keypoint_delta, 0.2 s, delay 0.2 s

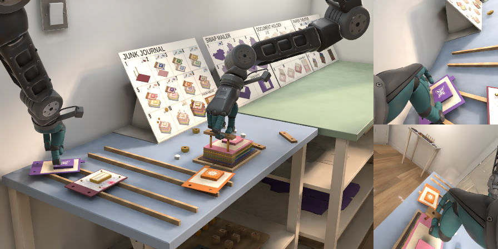R 100 419 1143, 0 100 0, -56 0 -83, 7, tips 18 31 106, 18 62 108, 7 45 63, -10 42 56. L -333 465 1102, 0 100 0, 19 0 -98, 33, tips 15 -14 109, 16 -80 109, 6 -44 74, -10 -40 66. Base. Camera 496, 0 32 95, 100 0 0

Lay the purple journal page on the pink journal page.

R500509500496500494504500506t500503498i501495498r500500500 L500505500499500504501500495t500499499i500501500m500500499r500500500 B500500500
